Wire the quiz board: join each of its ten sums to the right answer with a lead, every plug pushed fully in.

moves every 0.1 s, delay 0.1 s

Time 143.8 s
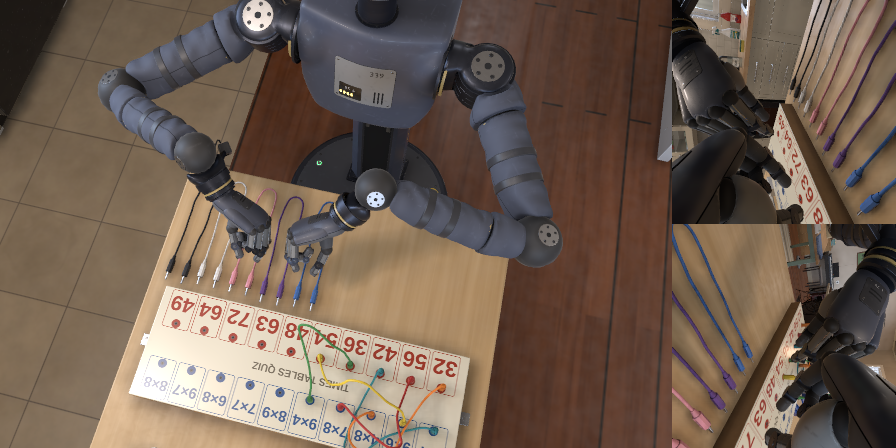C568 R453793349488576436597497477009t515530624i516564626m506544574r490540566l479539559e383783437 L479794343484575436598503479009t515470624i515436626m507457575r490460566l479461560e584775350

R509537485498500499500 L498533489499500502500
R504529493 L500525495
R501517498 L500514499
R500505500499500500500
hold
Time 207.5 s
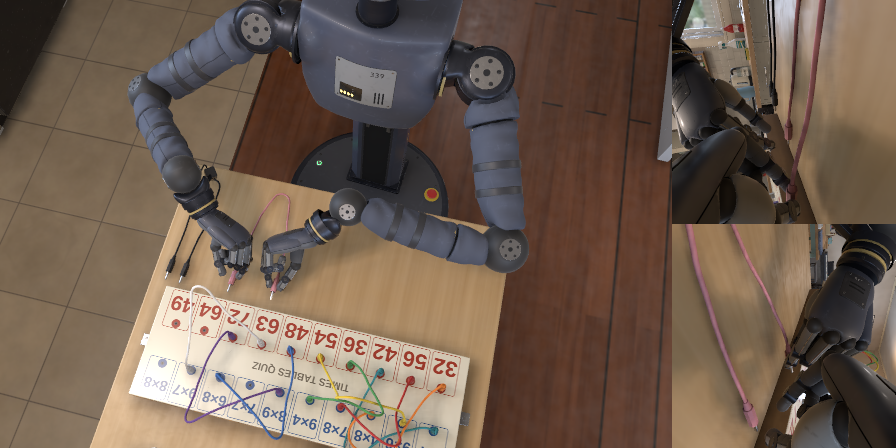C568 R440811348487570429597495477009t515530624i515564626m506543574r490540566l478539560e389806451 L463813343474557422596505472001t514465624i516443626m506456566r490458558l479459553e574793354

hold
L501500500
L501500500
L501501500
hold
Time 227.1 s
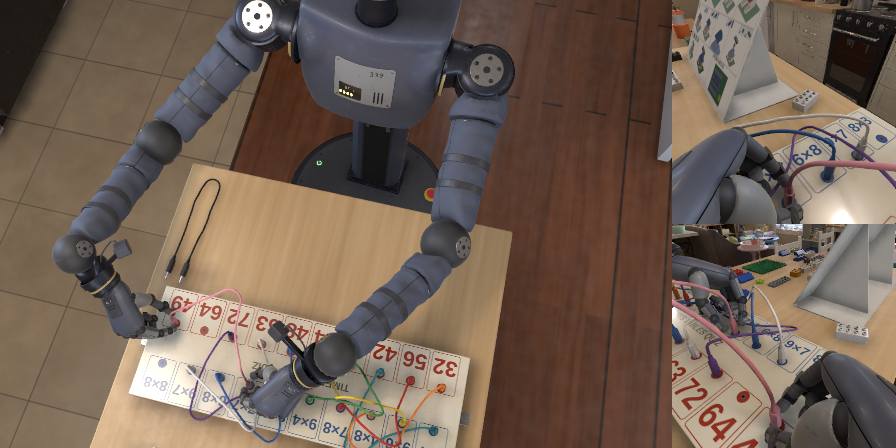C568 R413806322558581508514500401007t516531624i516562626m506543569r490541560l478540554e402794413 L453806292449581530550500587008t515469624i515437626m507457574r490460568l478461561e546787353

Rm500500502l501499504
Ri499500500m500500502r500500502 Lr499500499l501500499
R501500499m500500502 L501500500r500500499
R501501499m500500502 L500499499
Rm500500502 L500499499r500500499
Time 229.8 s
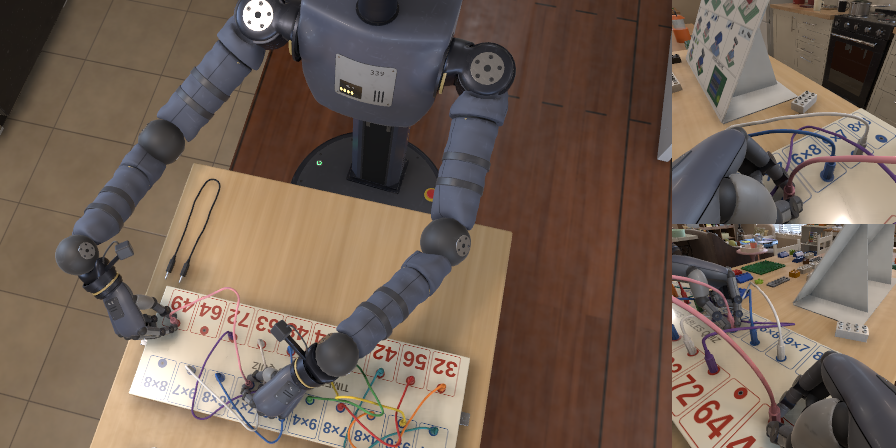C568 R412809322559581506514498401000t517537624i516556625m507544564r490541557l478541552e402795413 L453808292447580529550502586000t518463624i517444626m507457564r490459557l478459552e545788354

R501506500m500501499r499501499l500501499 L502508498
R501499501 L505497495
R501498501 L506495495
L506496496
hold
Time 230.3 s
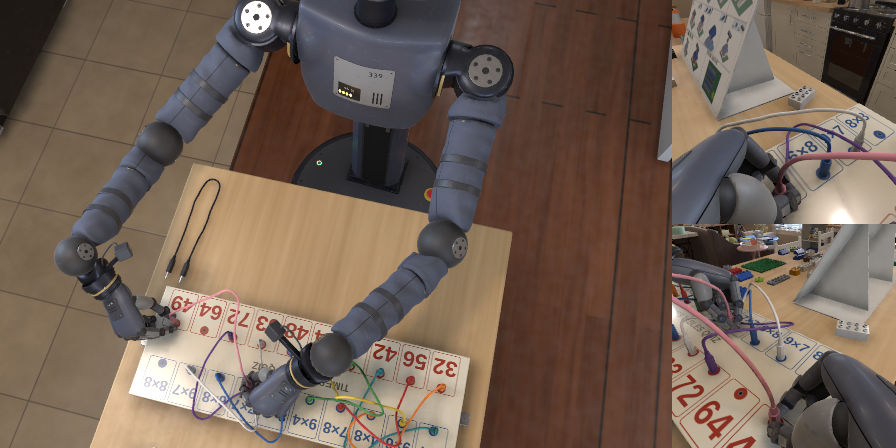C568 R412808322558581508514500401000t515537624i516556625m507545562r490542556l478542551e402795413 L452809293449581530551500586000t519457622i517450624m507456563r490458555l478458551e545788354

hold
Rt502515495i503484494 L503498498t499480490i504522488m500500501r500500501l500501500
R500500501t501500500i501500500 L500500500500500500500t498492496i502509495m500499504r500500503l501502503
Rt500499500i499501500 Lt497507501i499493501m500501509r500502508l501502506
Rt500498500i499502500 L502499499t496513502i497486502m500500508r500502506l501502507
R500500500t500497499i499503499 L504496498t496513502i497486502m500500506l500502506
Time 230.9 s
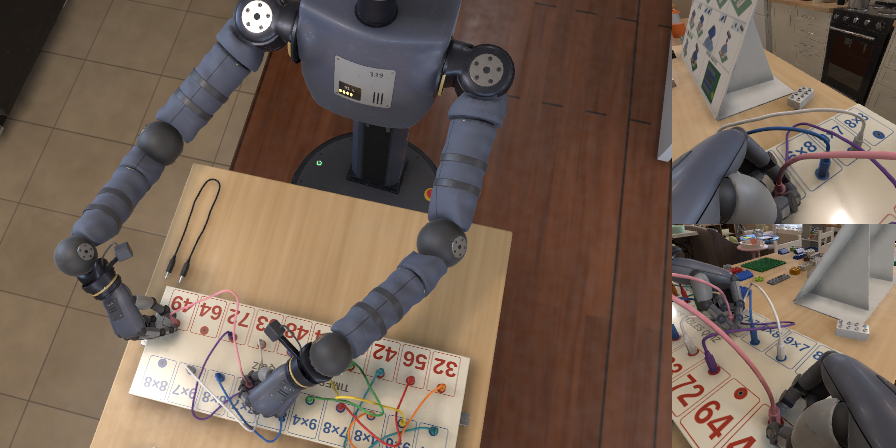C568 R412808322558581508514500401002t516535624i517559626m507545562r490542556l478542551e402794413 L451809293449581530551500586000t519459622i518449624m507456567r490458559l479459554e544788354

Rt500495500i499505499m500500502r500499502l500499501 L505495497500499500500t497510501i498491501m500500503r500500503l500501505
Rm500497504r501497503l501498505 L503497499i500498500r500500503
R499499501m500499505r500499506l500499503 L501499500t499502500r500500504l500500503
Rm500499507r500500504l501499505 Lt500499500i500501500r500500504
R500500500r500500503l501499504 Ll501500502
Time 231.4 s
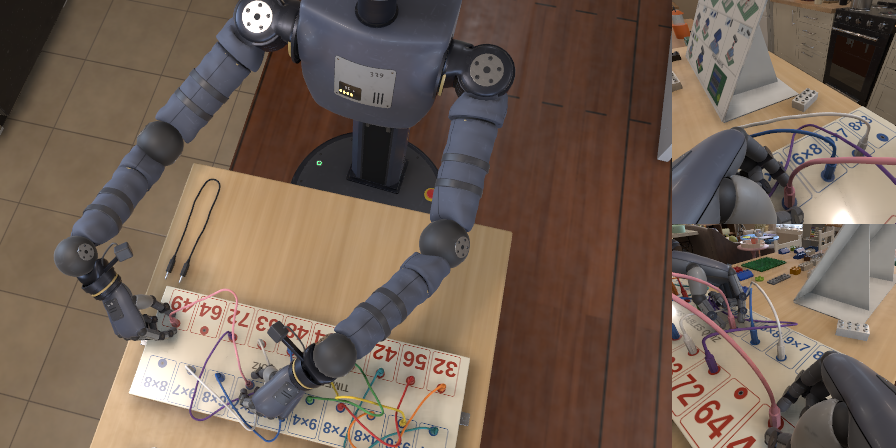C568 R412808322558581508514500401009t515530624i515564625m507543566r490540560l478540554e402794413 L453807292449581530550500587011t514472624i515436626m507456574r490460565l479461560e545787354

Ri500499500m499500505r500500502 Lt501498500l501500501
Rr500500502l500499502
R501500499m500500502r500500502 Ll500501500
R502500499m500500502r500500502l500500501 L501501500r499501500l500501499
Rr500500502
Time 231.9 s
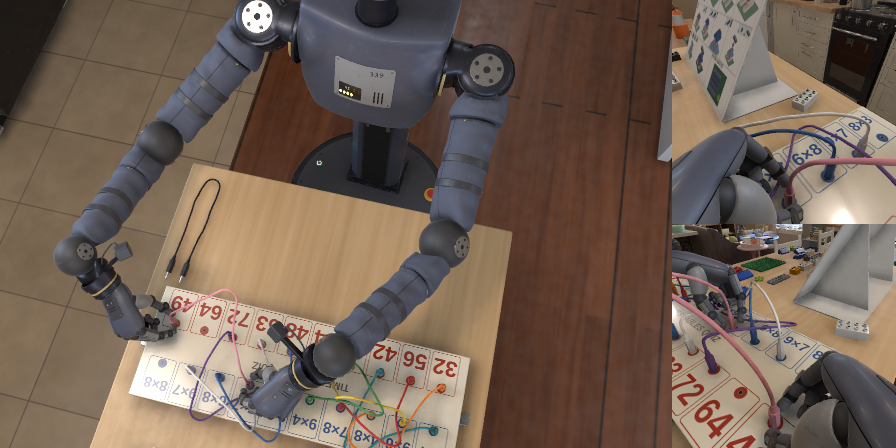C568 R412808322558581508514500401009t515530624i515564625m506543573r490540564l478539559e402794413 L453807292449581530550500586009t515470624i515436626m507456574r490460568l479461561e545787354

Lr499500499
R500500500 Ll501500499
hold
Lr500500499
Ll501500500
R499497500 L502496500
R497492500 L506489499
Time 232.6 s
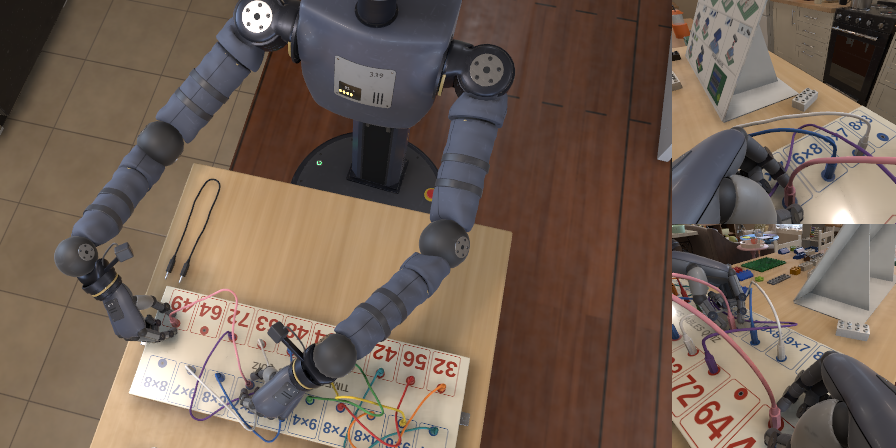C568 R413808322558581508514500401009t515530624i515564625m506543574r490540566l478539559e402794413 L453807292450581530550500586009t515470624i515436626m507456574r490460566l479461559e545787354

R494486501 L511479501499500500500l501499500
R491480503499499501500 L514471506498501500500
R490476506496496504500 L513468517495504499500
R489473509492493509500 L507468530489509496500e523497496
R487473515488489513500 L498473542483514493500
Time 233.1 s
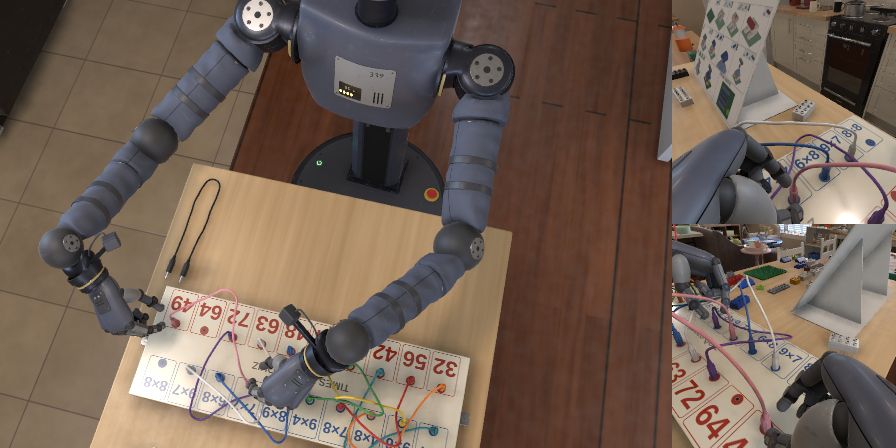C568 R408798323554584507518497402009t515530624i515564625m506543574r490540566l478539559e400790412 L459794296452583527554504584009t515470624i515436626m507456574r490460566l479461559e551786352

R485474522484485517500 L490480552478518492500
R486478529482482520500 L481488558475521491500
R487484535480481522500 L475497559472523489500
R488492539479480523500e480511539 L469504558469525488500
R489500541478478524500e481514546 L465510556468526488500
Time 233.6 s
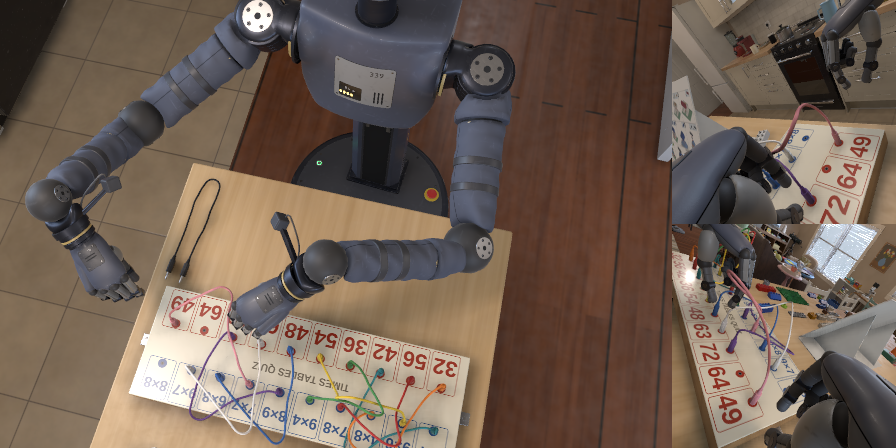C568 R400787337521597488551479417009t515530624i515564625m506543574r490540566l478539559e392789422 L451788324473596497582525551009t515470624i515436626m507456574r490460566l479461559e555785351

R491508540478478524500 L462515551469526489500
R492516538478479523500 L460520545470525489500
R494523532480480522500 L460523538471524489500
R496527526482481520500 L461524530473522491500
R498528518485484517500 L464523522478518493500e473487507
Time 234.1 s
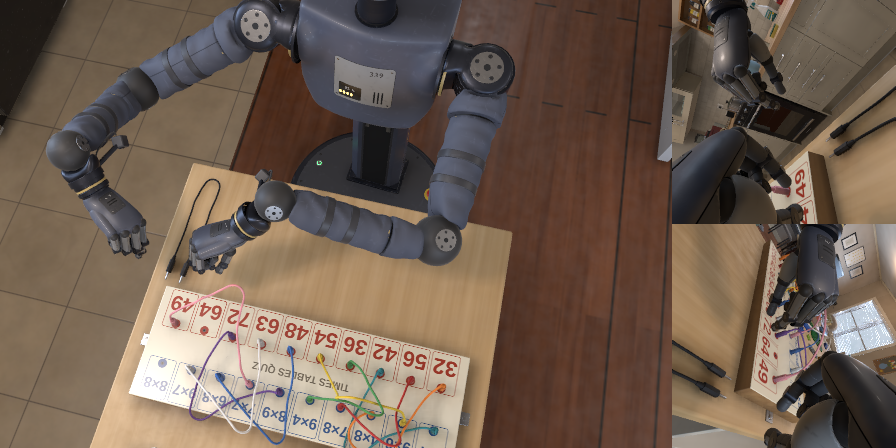C568 R394794356490587451587484453009t515530624i515564625m506543574r490540566l478539559e385798449 L430797347481586453598518493009t515470624i515436626m507456574r490460566l479461559e540782353

R499528512487488514500 L468523516482514494500e475480506
R499524507491492510500 L474519510488510496500e479477505
R500518503496495505500 L479515506494505498500e483486506
R500511501 L487509501
R500506500 L495504500
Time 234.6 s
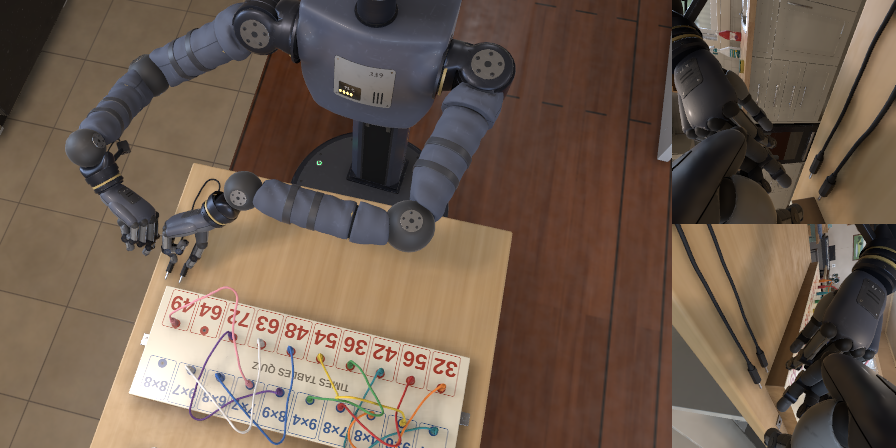C568 R393806360484574435596495471009t515530624i515564625m506543574r490540566l478539559e388806463 L415807354477574437596505471009t515470624i515436626m507456574r490460566l479461559e527773357

R501501500
hold
L500500500500501500500
hold
hold
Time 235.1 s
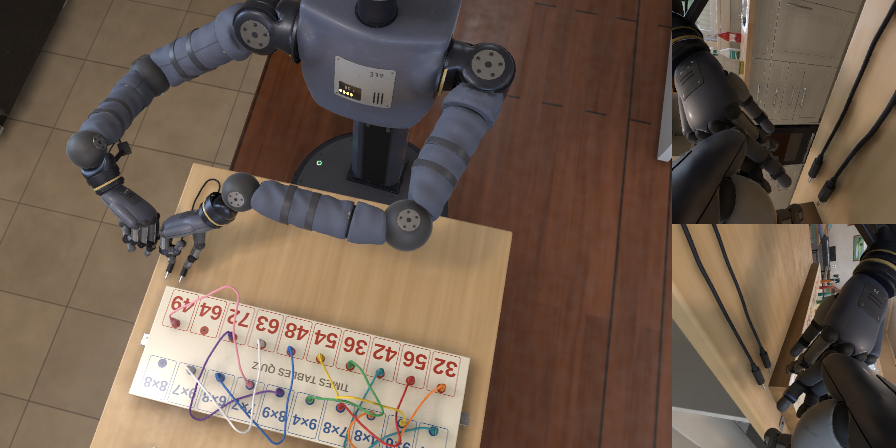C568 R393807360484574435596495471009t515530624i515564625m506543574r490540566l478539559e388806464 L414808354477574437595505470009t515470624i515436626m507456574r490460566l479461559e526774358

hold
hold
R500499500 L501499499
hold
L501500500
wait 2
L501509500495499502500
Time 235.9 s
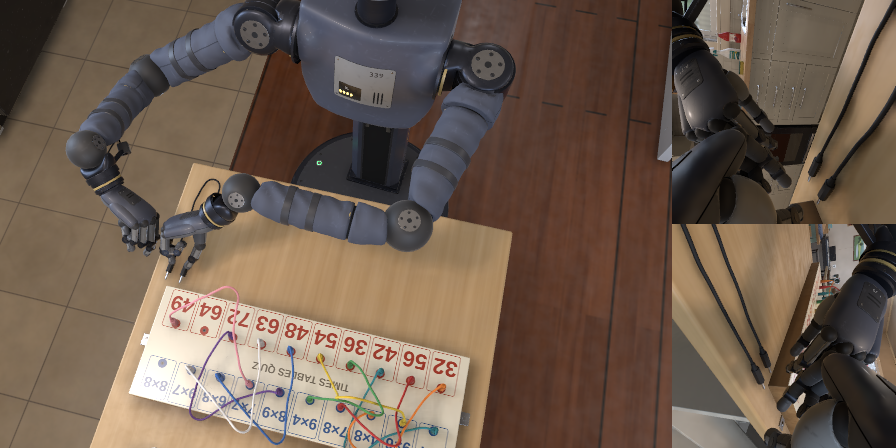C568 R393807360484574435595495471009t515530624i515564625m506543574r490540566l478539559e388806463 L415808353477574437595505470009t515470624i515436626m507456574r490460566l479461559e526774358

L501518501489499503500
R500500500 L500522502487499504500
L500520502488499504500
L500516502491500503500
L500511501
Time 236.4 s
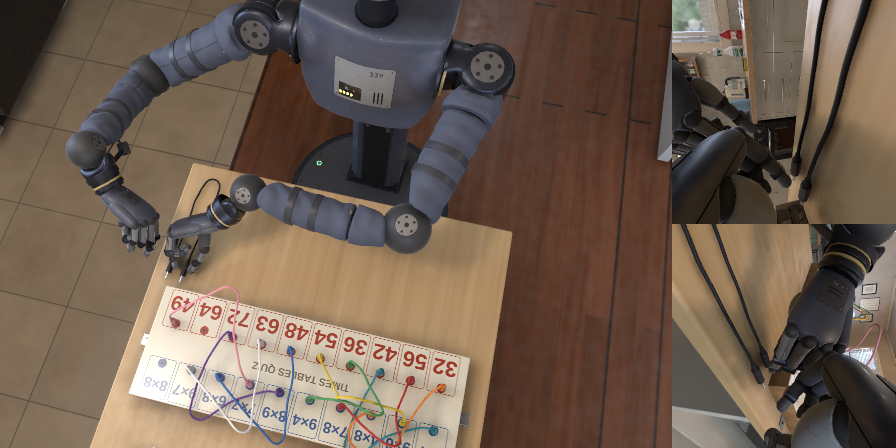C568 R393807360484574435595495471009t515530624i515564625m506543574r490540566l478539559e388806463 L415816353474561425596505471009t515470624i515436626m507456574r490460566l479461559e527782359

L501508500498500500500
L501505500499500500500
hold
hold
hold
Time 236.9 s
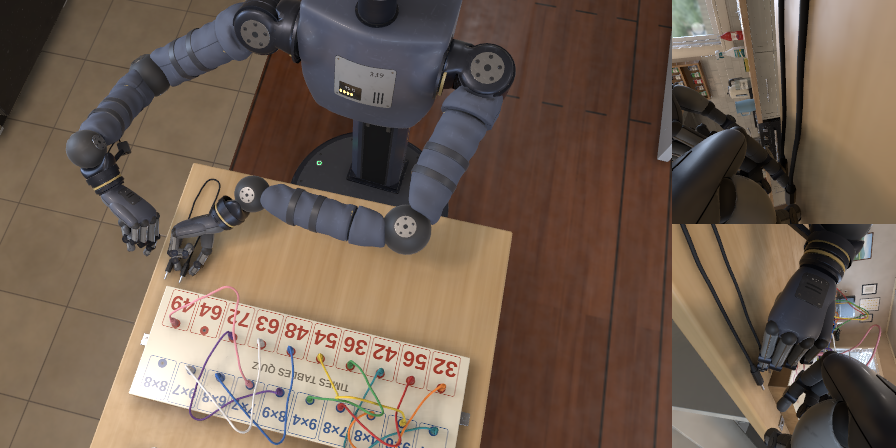C568 R393807360484574435595495471009t515530624i515564625m506543574r490540566l478539559e388806463 L415819353473557422595505471008t513469624i515437626m507456574r490460566l479461559e527785360

L500502499t503497501i501505500l500501500
Lt502496501
Lt502495500i501506500
Lt502493500i501507500
Lt502493499i501508499
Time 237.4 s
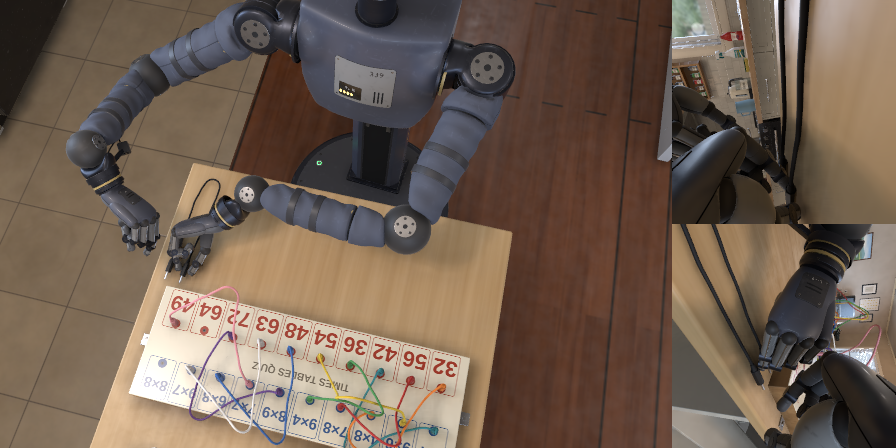C568 R393807360484574435595495471009t515530624i515564625m506543574r490540566l478539559e388806464 L415819354473557422595505471004t513467625i515439626m507456574r490460566l479461560e527785360

Lt502497500
Lt502494498i501509497
Lt502489496i502514495m500500497r500500497l500499498
L501502498t503486495i503516494l501500497
L503497498m500500497r500500497l501500497
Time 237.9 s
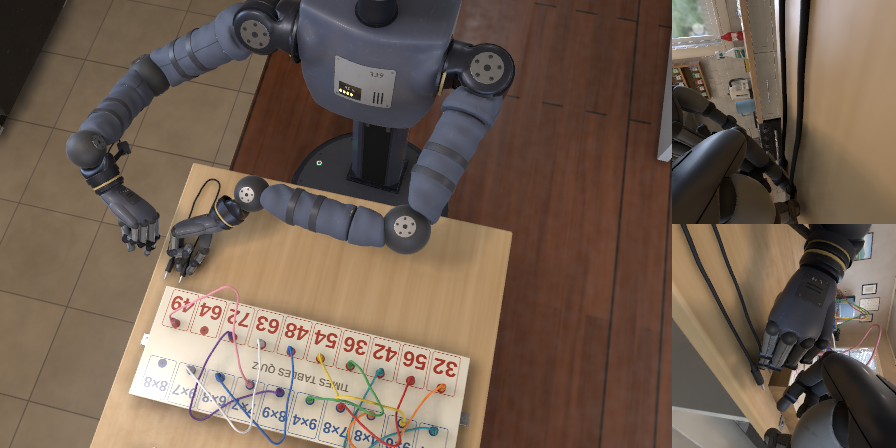C568 R393807360484574435595495471009t515530624i515564625m506543574r490540566l478539559e388806464 L415819354473557422595505470000t514464625i516442626m507456573r490460565l479461559e527785360

R502500499 L508491497t503486495i503517494m500500497r500500497l501499497
R512501496498500501500 L518487494t502488496i502514495m500500497l501500497
R524504493496499501500 L529488491t501492498i501510497m500500497r500500497l500500498e527490485
R532509491496499501500 L533491490i501509497m500500497r500499497l500500498
R533512490496499501500 L529495491m500500497l500499499
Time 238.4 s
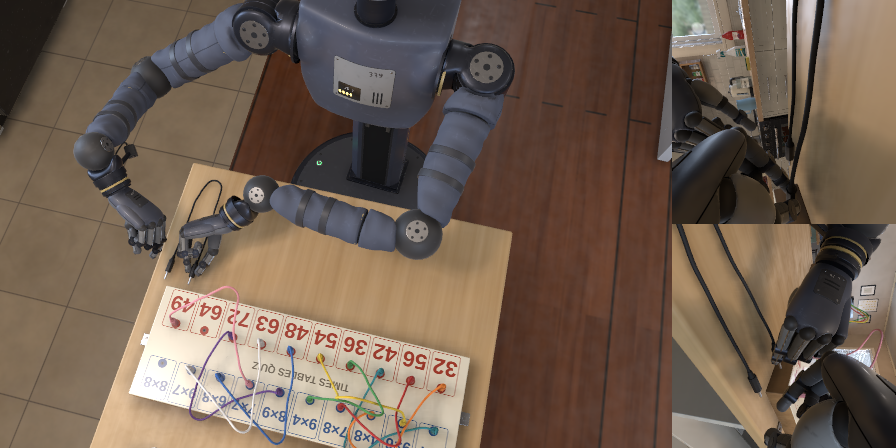C568 R398807358484572433596495471009t515530624i515564625m506543574r490540566l478539559e390808463 L422814351473557422595505471000t514464624i516443626m507456568r490460561l479461554e534782356

R521508494 L516498495t502490497i502510497l500499499
L505499499t502491497i502509497m500499498r500499499l500499499
R500500501499500500500 Li501508498m500500499r500498499
Lt501492498
R500500500 L500500500m500500501r500499500l500500501
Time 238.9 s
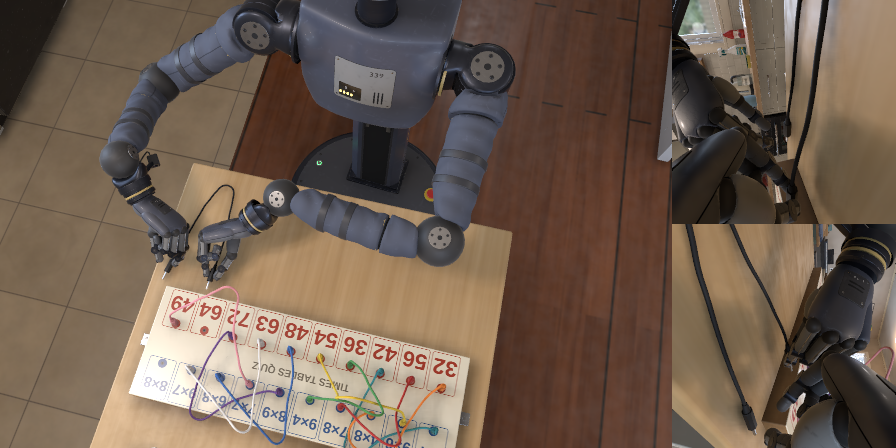C568 R407811355484569430596495472009t515530624i515564625m506543574r490540566l478539559e392812463 L430813349473557423595505471001t514465624i516443626m507455565r490459558l478459552e541781353

Lr500500501
hold
R500500500
R500503500498502501500
R500509500495505502500
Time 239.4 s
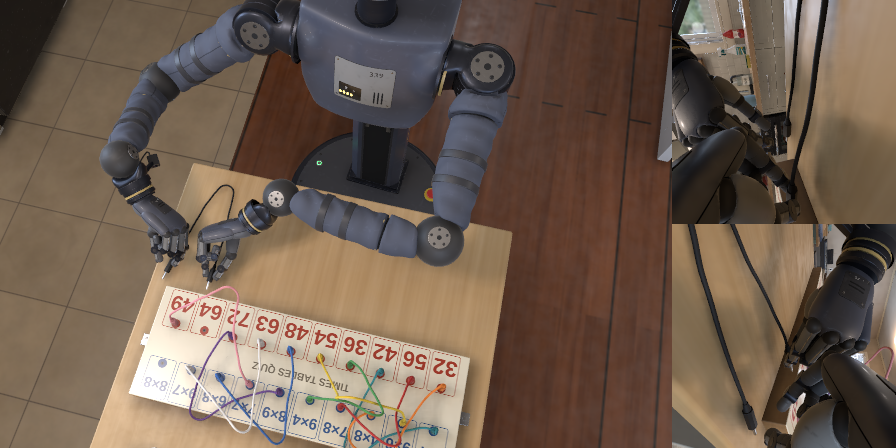C568 R407811355484569430596495472009t515530624i515564625m506543574r490540566l478539559e392812463 L430813349473557422595505471001t514465625i516443627m507455565r490458559l478459553e541781353

R500513500492507503500
R500513501491507503500
R500512501492506503500
R501511500495504502500
R501508500
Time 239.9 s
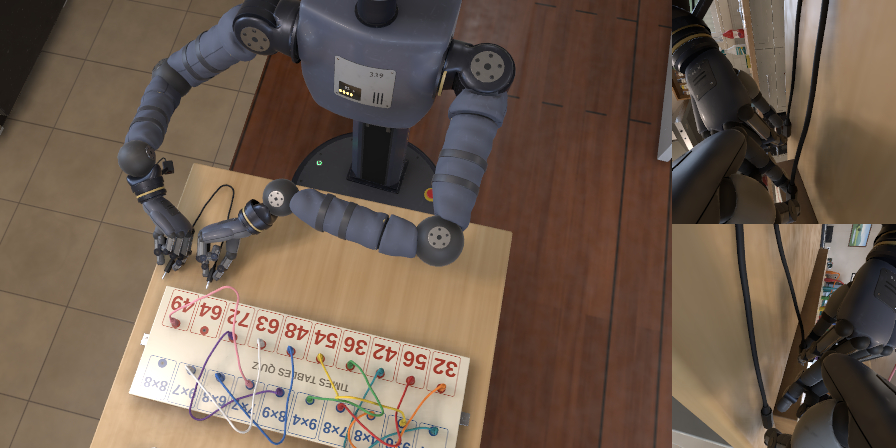C568 R406816355473559424593495463009t515530624i515564625m506543574r490540566l478539559e398819470 L430813349473557422595505471001t514465625i516443627m507455565r490458559l478459553e541781353

R500506500
R500504500
hold
Rt502500501
hold
Rt503500501
Rt502505500i500496500
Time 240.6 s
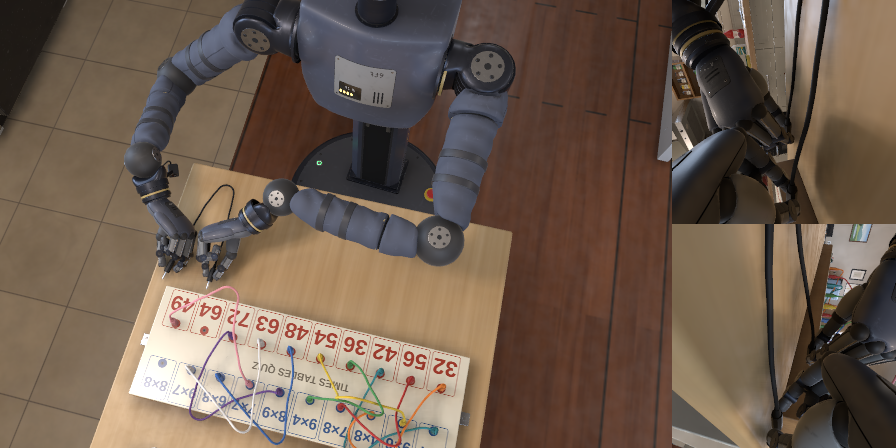C568 R407819355471557423592495461008t513530624i515564625m506543574r490540566l478539559e400820472 L430813349473557422595505471001t514465625i516443627m507455565r490458559l478459553e541781353

Rt502506500
Rt502506500i500496500
Rt502506500i501495500
Rt502506500i501495500
Rt502503500
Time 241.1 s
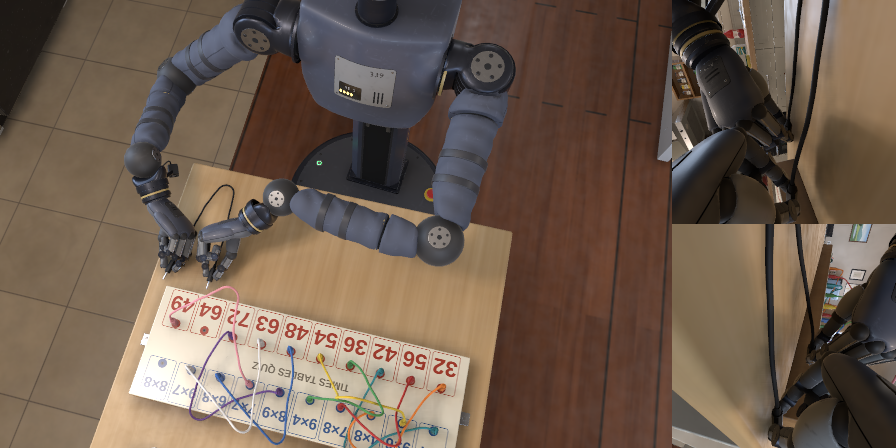C568 R407818355471557423592495461001t513535625i516560626m506543574r490540566l478539559e400820472 L430813349473557422595505471001t514465625i516443627m507455565r490458559l478459553e541781353

Rt502506498i501494498m500500499
Rt503511496i502489496m500500497r500500497l501500498
Rt503514494i503486494
Ri502486495m500500497r500500497l501500497
R499499500t502513496m500500497r500500497 L500498500
R499493500m500500497l501500498 L500494500
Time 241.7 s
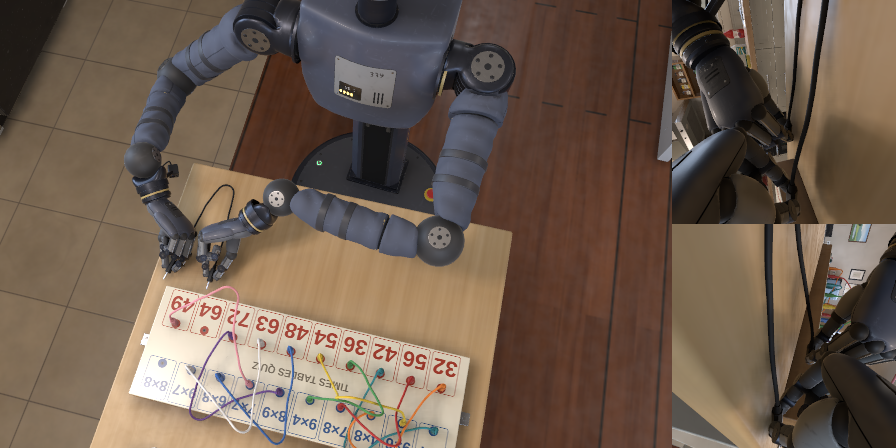C568 R407818355471557423592495461000t514538624i516559626m506543571r490540563l479539557e400820472 L430813349473557422595505471001t514465625i516443627m507455565r490458559l478459553e541781353

R499484498502502497500t502511497i502488496m500500497r500500497l500500498e496497491 L501488499504498501500
R500477496504506492500t501508498i501492498m500500497l500500498e495496484 L502483498509495503500
R501473493507509487500t501507498i501493498m500500497r500501497l500501498e493493476 L502479496514492505500
R501469488510512483500r500501499 L501476493518489506500
R502467482512515479500m500501499r500502499l500501499 L501473490523487507500
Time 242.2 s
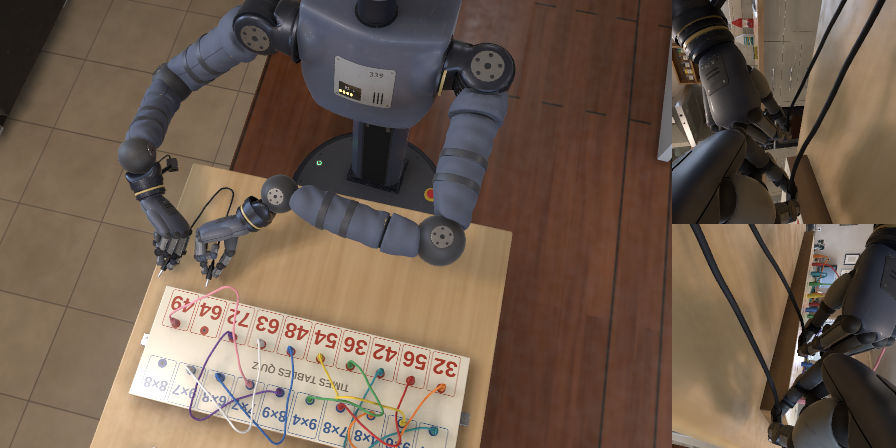C568 R406810354472565429588487454000t514536625i516558626m506544567r490540559l479540554e397818465 L431806348476565428597512478001t514465625i516443627m507455565r490458559l478459553e542778352

R504467476513517475500 L500472487526485508500
R506469470514519473500 L500472483528483509500
R507471465515520472500t501508498 L499473479530483509500e496493500
R507475461516521470500 L499476474531482510500
R507480458516522470500t501510497i501491497m500500499 L499480470532481510500
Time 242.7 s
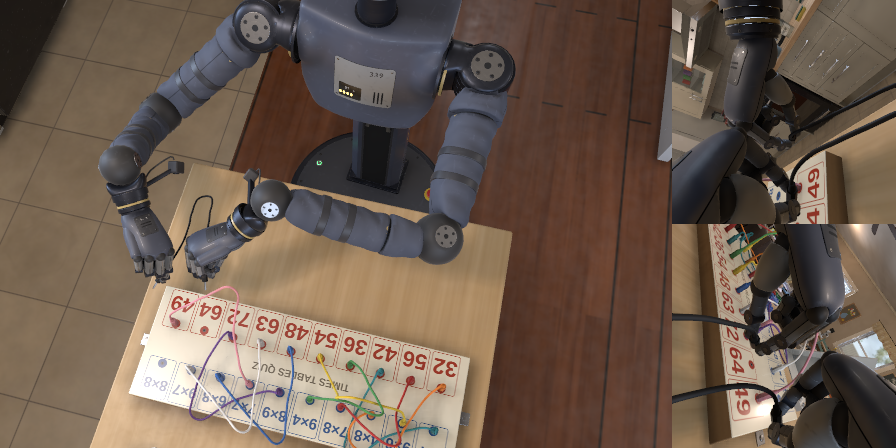C568 R409794341490589456556469424000t514536625i516558626m506545566r490542558l479541553e396809438 L431792341480590462594528517001t514465625i516443627m507455565r490458559l478459553e540776352

R506486456516522470500t501511497r499501499l500501499 L500487468532482510500
R505492455515521471500t502513496i502489496m500500498r499501498 L501495466531482510500t502492498i502510497
R503498456514520473500t502514496i502488496m500500498l500501499 L501504467529483509500
R500505458513519475500t502515495i502487495 L501511470526484509500
R496512463512517477500l500500499 L501517476523486508500
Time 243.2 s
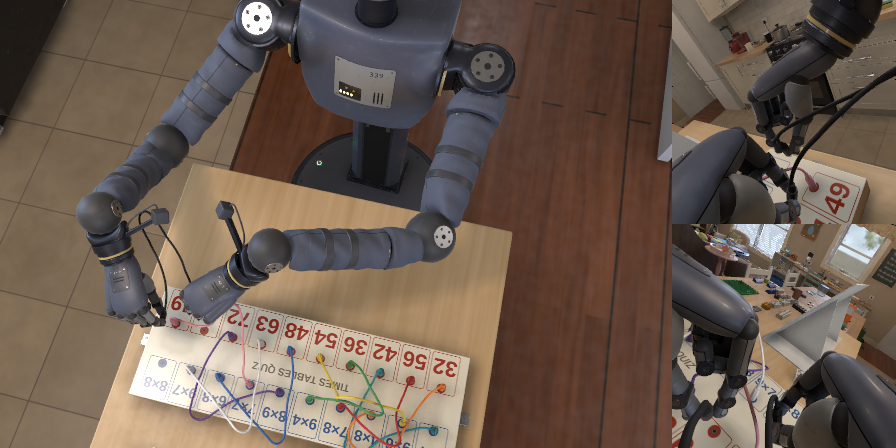C568 R413787318530593481505478403000t514537625i516558626m506545564r490543557l478542552e405797412 L430787326468594511576519563001t514465625i516443627m507455565r490458559l478459553e537777354

R493519469510514480500m500500499 L501521482520488507500
R490523478507511485500 L501521488516490505500
R488524487505508490500 L501520493511493503500
R488522495503505495500 L500517497505496502500
R490517499t502512496i502488496 L500513499
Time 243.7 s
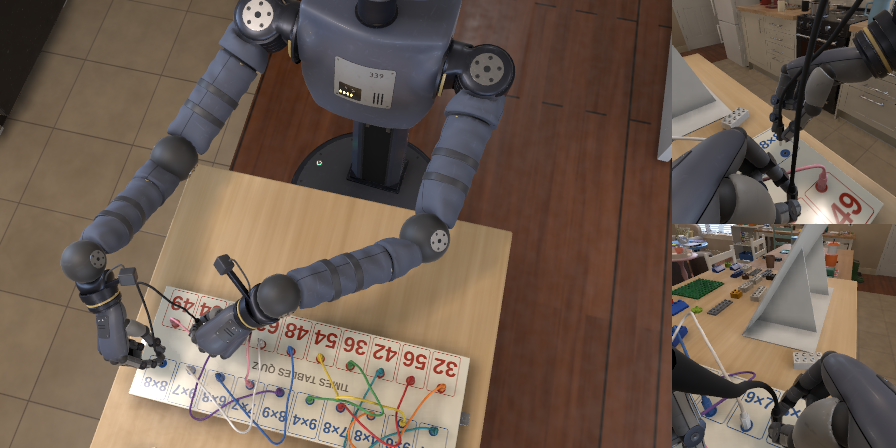C568 R411796303556582487478499402000t514537625i516558625m507545563r490543556l478542551e412790402 L430797318453582534559501580001t514465625i516443627m507455565r490458559l478459553e535784356

R493511500t502511497i502490497 L500509500500500500500
Rt501507498i501494498
Rm500500502r500500501l501500501
R500500501 L501500500
Ri501493498m500499502r500499502l501499502
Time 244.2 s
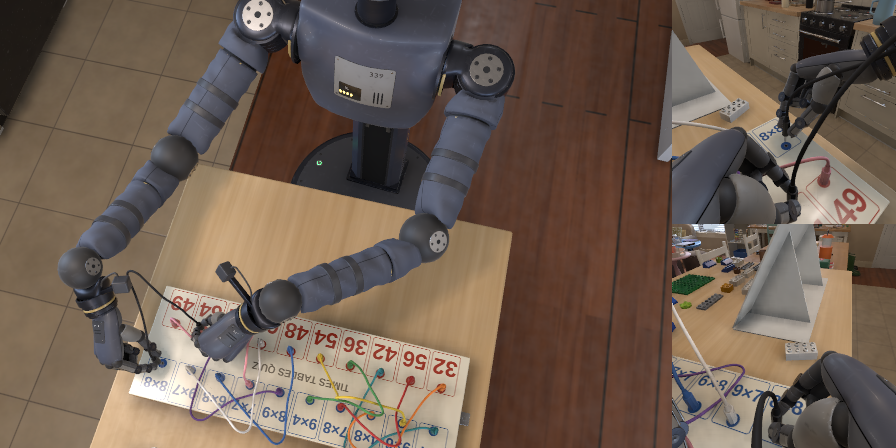C568 R408801303557581486476500403000t514537625i516559626m507545563r490543556l478542551e411791403 L430801317452581534559500581001t514465625i516443627m507455565r490458559l478459553e535786357

hold
L500500500
hold
hold
hold
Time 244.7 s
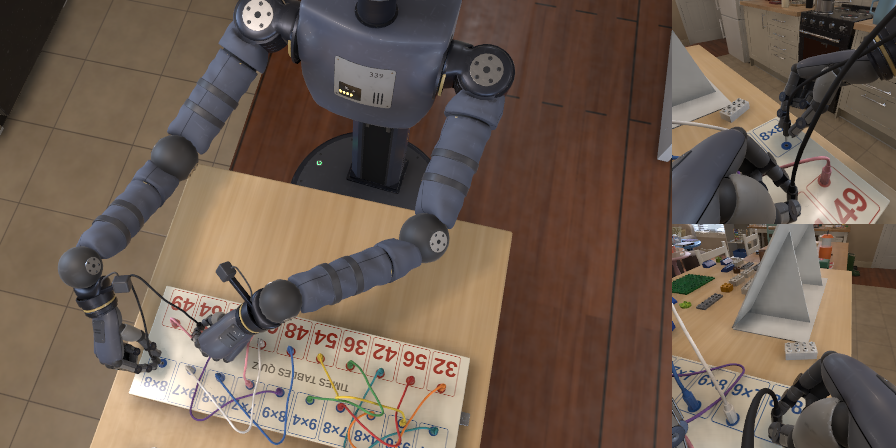C568 R408801303557581486476500403000t514537625i516559626m507544565r490542559l479541553e411791403 L430801317452581534559500581001t514465625i516443627m507455565r490458559l478459553e536786357

hold
hold
hold
hold
hold
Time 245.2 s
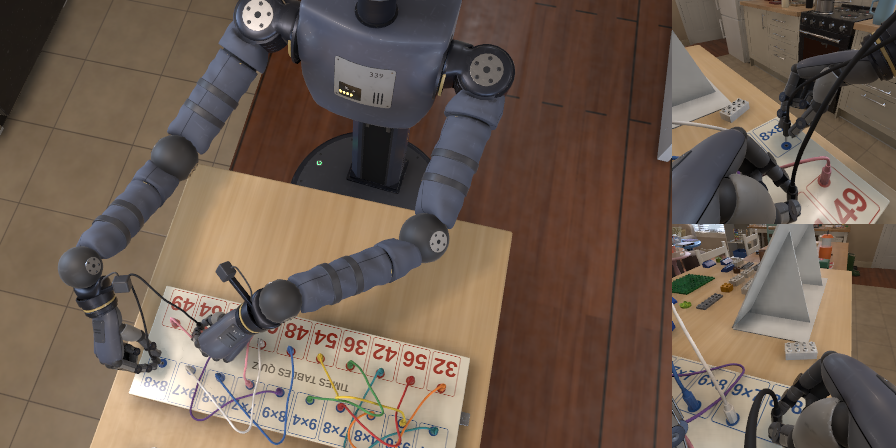C568 R408801303557581486476500403000t514537625i516559626m507544565r490542559l479541553e411791403 L430801317452581534559500581001t514465625i516443627m507455565r490458559l478459553e536786357

R500503500 L500502499
R501506500 L500504499
R501506500500500501500 L500505499
R500504500 L501505500
R500503501 L501504500
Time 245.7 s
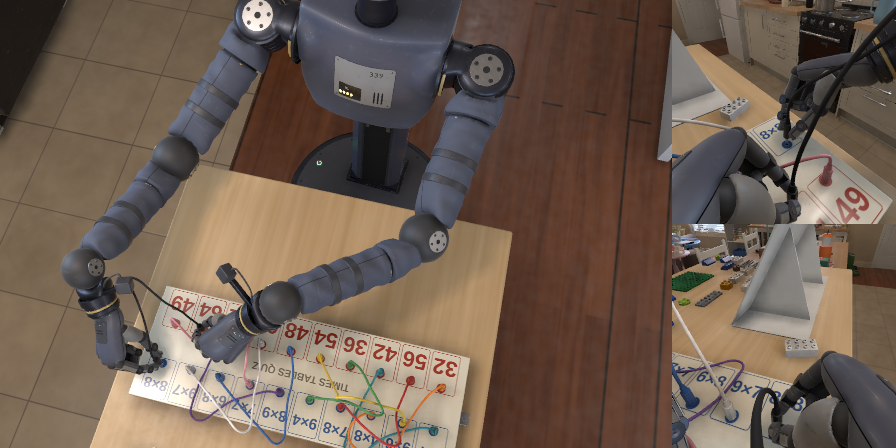C568 R408803303556582486476500403000t514537625i516559626m507544565r490542559l479541553e412792403 L430803317452581534559500581001t514465625i516443627m507455565r490458559l478459553e535787357

R500503501 L500503500
L500502500
hold
hold
Lt501490497i501510496
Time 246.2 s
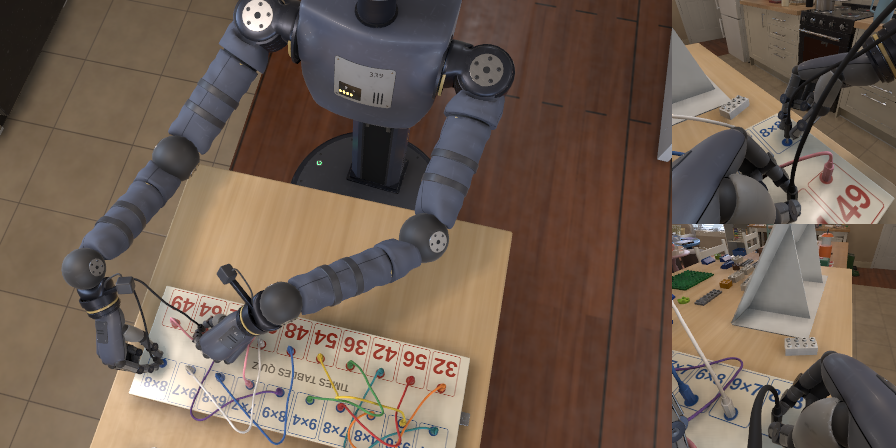C568 R408804303556582486476500403000t514537625i516559626m507544565r490542559l479541553e412793403 L430804317452581534559500581001t514465625i516443627m507455565r490458558l478459553e536787357

Lt502489497i502512496m500500499r500500499l501500499
Lt501491498i501509497
Lm500501500
Lr500500501
Ll500500501
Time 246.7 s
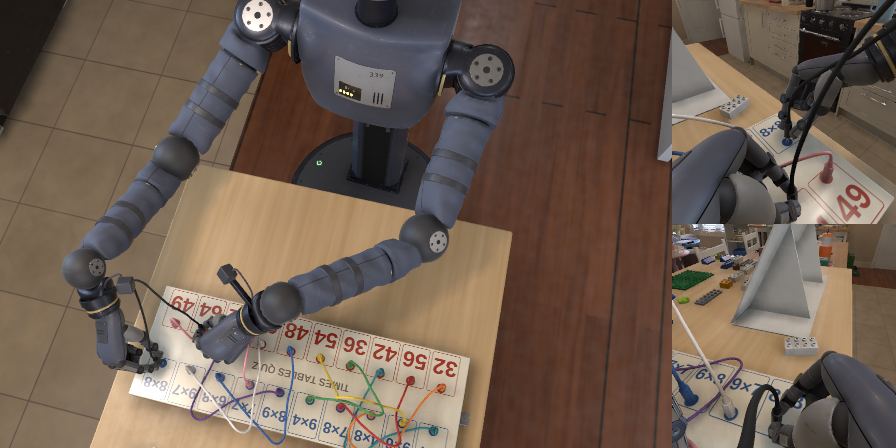C568 R408804303556582486476500403000t514537625i516559626m507544565r490542559l479541553e412793403 L430804317453581534559500581001t514465625i516443626m507456565r490458558l479459552e536787357

Rt501508497i501491497 L500501500t502489497i502511497
R501502500t501509497r500501499 L500502500m500499499r499500500l500499500
Rm500501499l500501499 L500503500r499500499
R501502500 Lt502487496i502514495m500499499l500499499
R500503499r500500499 L499503500t502485495i502515494m500500499r500499499l500500499
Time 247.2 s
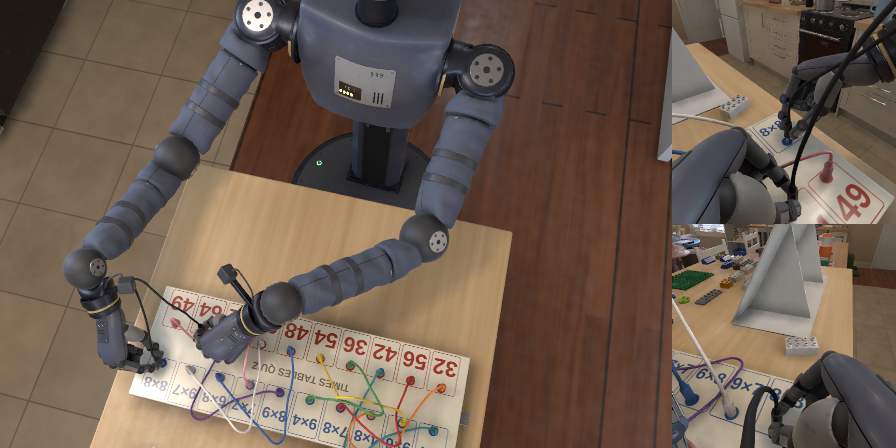C568 R408804303556582486476500403000t514537624i516559625m507544564r490543558l478541552e412793404 L430804317452581534559500581001t514465625i517444627m507455565r490458558l478458553e536788357

R500503499t501510497i502490497 Lt502483495i502517494r500499499l500500499
Rt501512496i502489496m500500499r500500499l500500499 L500503501t502481494i502518493m500500499l500500499
R500503500t501513496i502487496r500501499 L500504500t502480493i503520492r500500499
Rt501515495i502485495 Lt503479492i504521491
R500504499t501517494i502484494 L500504500
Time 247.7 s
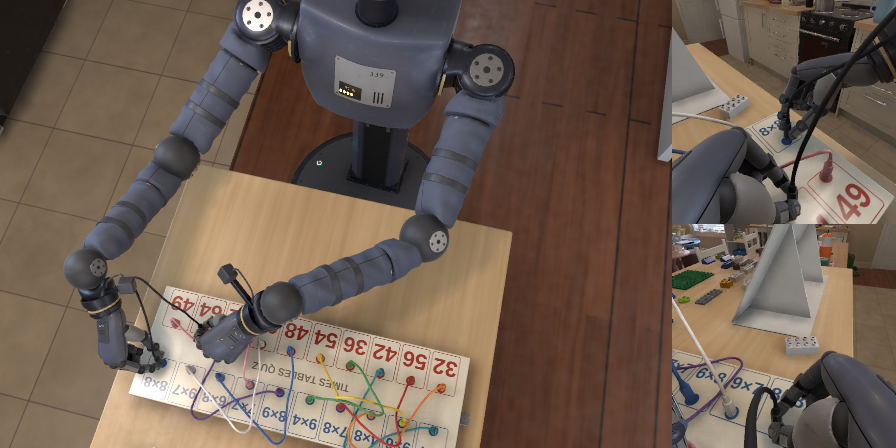C568 R408805303556582486476500403000t514537624i516558625m507545563r490543557l478542551e412794404 L430804317452581534559501581000t514464625i516444626m507455563r490457556l478458551e536788357

Rt502519493i503483493r500500499 L499505500
R500505500
R500506500 L500506500
R500506499 L500507500
R500508499 L500508499
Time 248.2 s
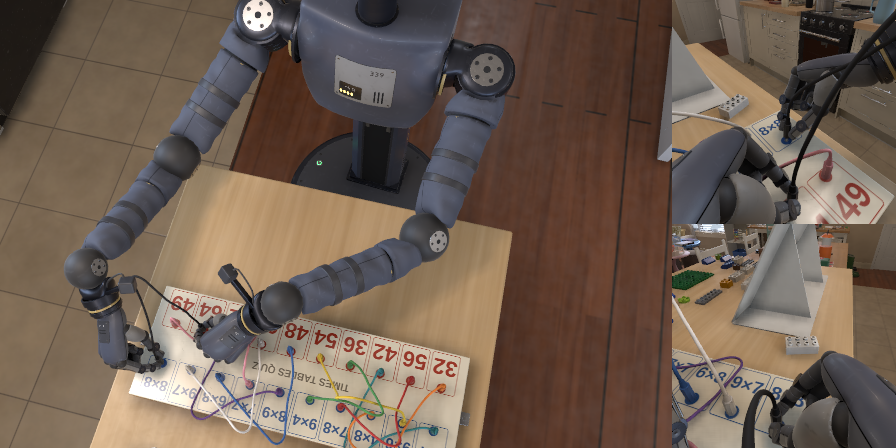C568 R408805303556582486476499403000t514537624i516558625m507545563r490543556l478542551e412794404 L430805317452581534559501581000t514464625i516444626m507455563r490457556l478458551e536788357

R500508499 L499509499
R500506500
L500507500
hold
R500506499
hold
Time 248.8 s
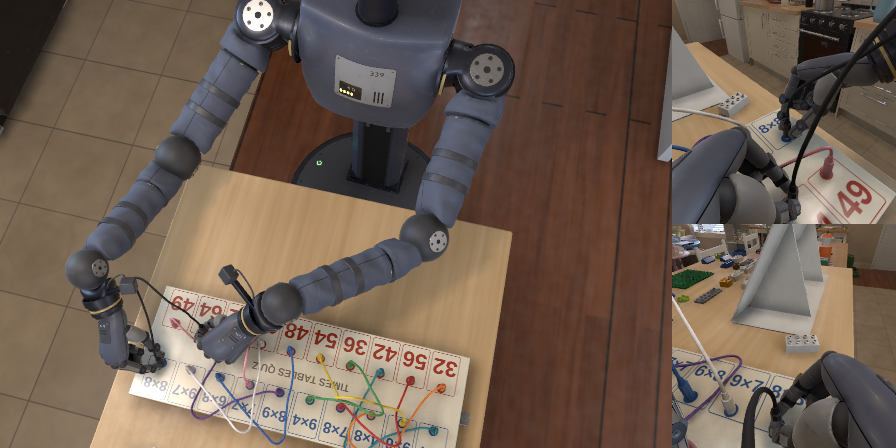C568 R408806303556582486476499403000t514537624i516558625m507545563r490543556l478542551e412795404 L430806317452581534559501581000t514464625i516444626m507455563r490456555l478458551e536789357

hold
R500502500t501510497i501490497 L500503499t502481493i503519492
R500499500500500500500t500501500i500499500 L501500500500500500500t502490496i502510496m500500502r500500503l501501503
R500499499500500499500t500498500i500501500 L500500501t501500499i500498499m499500505r500504506l501503505e503498498
R501499499t500498500i500502500 L500500501501500500500t501504499i499494499m499501506r500503509l501502507
R501499499t500497500i500503500 L500500501t501505500i499494499r500502508
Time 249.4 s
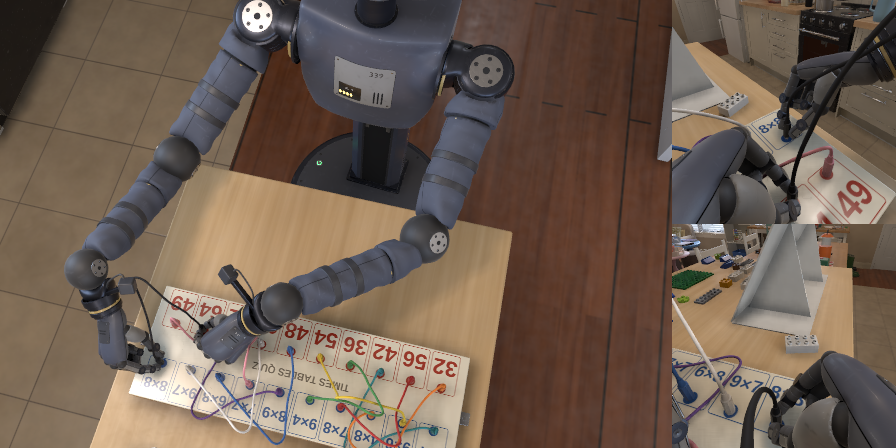C568 R408806303557581486476500403002t514536625i516559626m507545563r490543556l478542551e412794404 L430806317453581534559501581001t514465624i516443626m507455566r490458558l478460554e536788357

Ri500503500 Li499495499m500500503r500500506l500500503
Ri500501500 Lt500502500i499496500m500500502r500500505l500500502
Rt501498500m500501503r500499502l500500502 Li499497500m500500502
Ri499500500m500500505r500498506l500499503 Lm500500502
Rt501506500i499495500m500499511r500498510l501498508 Lt500496500i500501500m500501503r500501500
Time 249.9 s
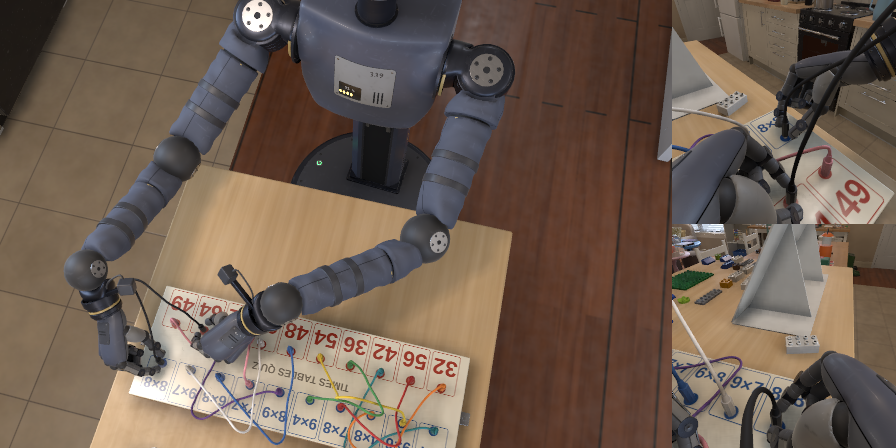C568 R408806303557581486476500403006t514533625i516562626m507545564r490543556l478541551e412794404 L430806318453581535559500581009t515470624i515436625m506456571r490460568l478461560e536788357

Ri500494500l501498507 Li500502501r500500498
Rt501506500i501494500 L499500500
R501500500t501506498i501493498r500500501 Lt500496500i500504500
Rt502518493i503482493m500500497r500500498l501500498 Li501506500
Rt503528487i505472486r500500497 Lt500501500
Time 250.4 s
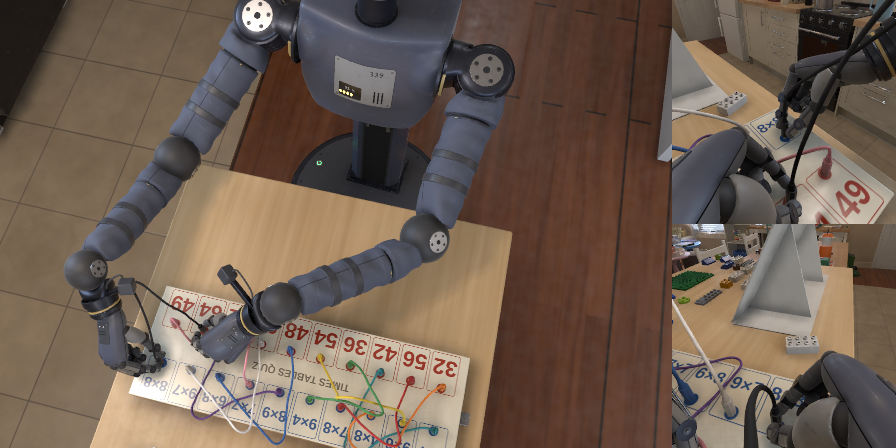C568 R408806303557581486476500403001t515536625i516559626m507544575r490541566l478539560e412794404 L429806318453581535559500581003t515466624i515439626m506457574r490460566l478461560e536788357

Rt504532485i506470484m500500497r500500497l501500497 Lt500499500i500501500
R500500500i506470484m500500497r500500497l501500497 Lt501487496i502512495m500500498r500500499l501500499
Rm500500497r500500497 Lt503475491i504523490m500500497r500500497l501500497
Rm500500497r500500497l500500498 Lt504468486i506529485m500500497
Rt504525490i504477490m500500497r500500497l500500498 L500500501m500500497r500500497l501500497
